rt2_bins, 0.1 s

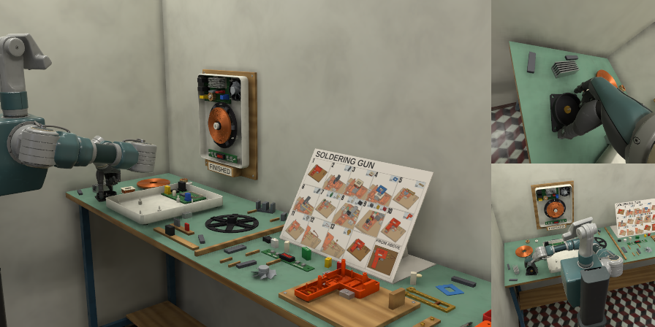R 442 286 26, 0 0 -100, 71 71 0, 62, tips 15 -5 124, 15 99 126, 6 44 74, -10 40 66, -21 39 59. Base. Camera -414 -1692 605, 60 77 -22, 79 -62 -1

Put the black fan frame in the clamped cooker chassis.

0 128 128 127 128 128 128 91 128 128 128 128 128 128 128 128 128 128 128 128 128 128 128 128 128 128
